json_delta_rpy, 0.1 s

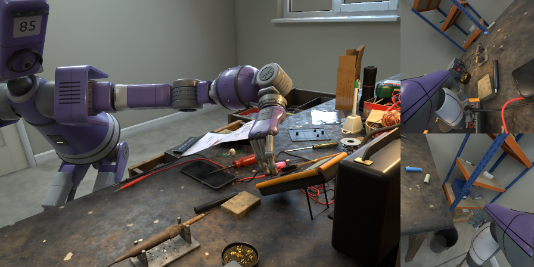R 521 16 104, 0 0 -100, 100 0 0, 96, tips 15 -12 123, 21 106 124, 4 106 125, -13 107 122. L 363 736 63, 31 17 -93, -90 38 -23, 0, tips 14 -37 123, 17 -55 125, 6 -44 66, -12 -79 121. Camera 1017 722 421, -91 -19 -37, -16 98 -9

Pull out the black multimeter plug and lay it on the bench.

{"left": {"position": {"x": 0.8, "y": 1.4, "z": -1.7}}}
